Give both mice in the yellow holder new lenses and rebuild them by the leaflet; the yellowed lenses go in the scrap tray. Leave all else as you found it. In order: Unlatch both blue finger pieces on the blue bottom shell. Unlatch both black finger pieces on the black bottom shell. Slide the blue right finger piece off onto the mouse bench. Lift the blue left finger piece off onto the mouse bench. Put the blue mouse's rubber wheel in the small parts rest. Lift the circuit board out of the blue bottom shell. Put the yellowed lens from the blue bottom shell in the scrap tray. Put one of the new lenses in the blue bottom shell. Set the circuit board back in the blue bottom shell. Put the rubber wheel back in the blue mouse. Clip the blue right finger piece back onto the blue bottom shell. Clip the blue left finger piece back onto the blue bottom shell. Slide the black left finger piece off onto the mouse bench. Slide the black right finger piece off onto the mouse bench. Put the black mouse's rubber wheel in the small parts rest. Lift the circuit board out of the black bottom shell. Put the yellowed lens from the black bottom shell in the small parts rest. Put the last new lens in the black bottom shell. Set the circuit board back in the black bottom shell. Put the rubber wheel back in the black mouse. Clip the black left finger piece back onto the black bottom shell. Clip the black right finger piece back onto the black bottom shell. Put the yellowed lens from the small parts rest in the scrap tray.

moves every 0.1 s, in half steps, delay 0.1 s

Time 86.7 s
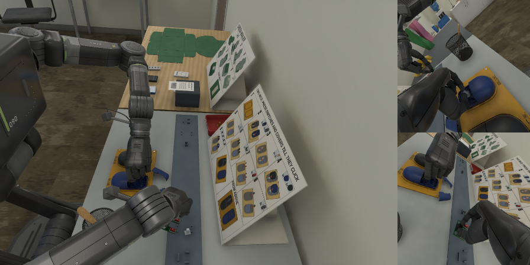C540 R492652343500600500535500594001t515534624i516557625m507545563r490543556l478541551e425607273 L462663384500600494498506600000t517464606i519445608m507455563r490457556l478459551e444610486

hold
L496502500502498499500
L493510499504496498500
L490514498504494495500
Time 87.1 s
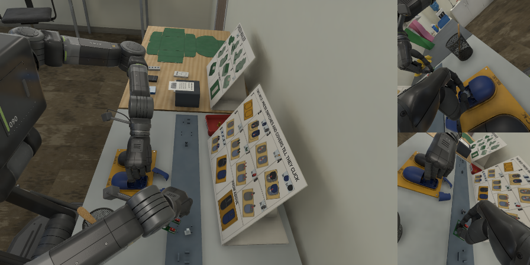C540 R492652343500600500535500594001t516535624i516557625m507545563r490543556l478541551e425607273 L462663384501600494497506600000t517464606i519445608m507455563r490457556l478459551e444610486

L492514497504494495500
L495510498
L496510502
hold
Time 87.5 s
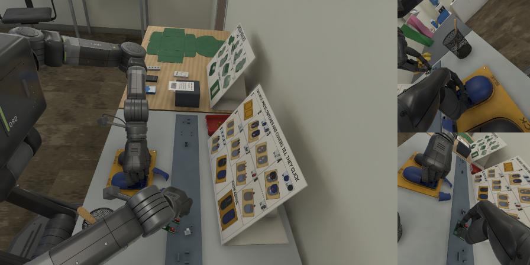C540 R492652343500600500535500594001t516535624i516557625m507545563r490543556l478541551e425607273 L461666384503600497494503600000t517464606i519445608m507455563r490457556l478459551e444611485

L499502503
L498500501
hold
hold
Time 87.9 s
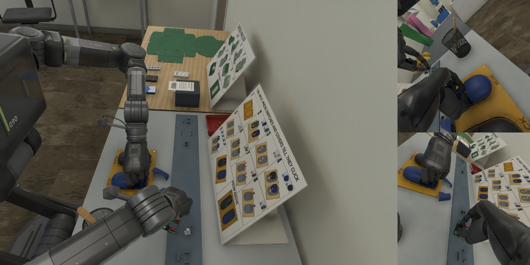C540 R492652343500600500535500594001t516535624i516557625m507545563r490543556l478541551e425607273 L461667384503600497494503600000t517464606i519445608m507455563r490457556l478459551e444611485

Lt501496498i501505497
Lt500499499i500502499
Lt500501500i500499500
Lt500501500i500498500
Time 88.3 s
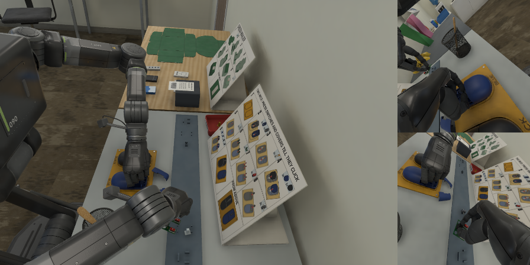C540 R492652343500600500535500594001t516535624i516557625m507545563r490543556l478541551e425607273 L461667384503600497494503600000t517464606i519445608m507455563r490457556l478459551e444611485

Rt501510497i502489497 Lt500502500i500498500
Lt500503500i500497500
Lt500504501i499496500m500500501
Lt500502500i499496499m500501505r500501502l501502503
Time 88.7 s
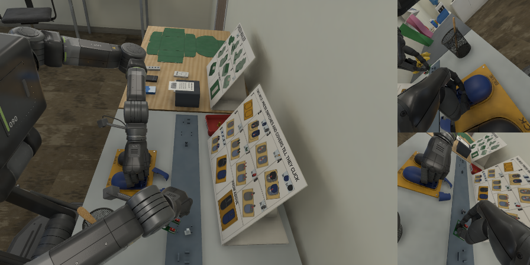C540 R492652343500600500535500594001t516535624i516558626m507545563r490543556l478541551e425607273 L461667384503600497494503600002t517466606i519442608m507455563r490457556l478459551e444612485

Lm500501506r500502506l501502505
Li500499500m500500506r500501504l500501504
Lm500500506r500501506l500500502
L498494501m500501505l500500502
